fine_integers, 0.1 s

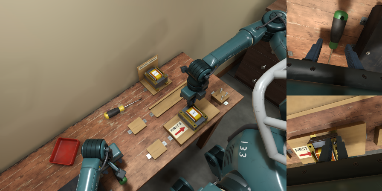R 377 -74 81, -1 1 -100, -1 -100 -1, 13. L 380 346 59, -1 -1 -100, 1 100 -1, 54. Base. Camera 143 298 787, 47 -28 -84, -61 -78 -9
37682,-7435,8109,-31318,93,89,1303,37992,34611,5926,-156,-31276,230,5434,0,0,0

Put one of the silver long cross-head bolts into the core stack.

37674,-7444,8113,-31265,97,17,2294,37991,34611,5926,-155,-31276,230,5434,-18,-10,0
